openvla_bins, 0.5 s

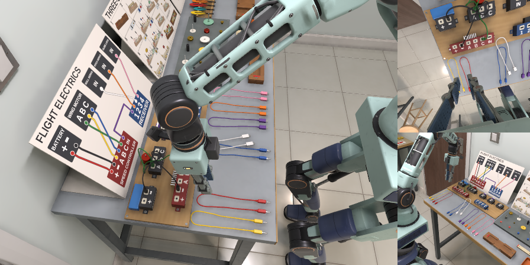R 18 115 671, 21 58 79, 14 -81 56, 24. Base. Camera 764, -1 -57 -82

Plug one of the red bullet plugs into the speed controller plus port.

179 143 135 118 186 87 44 128 128 128
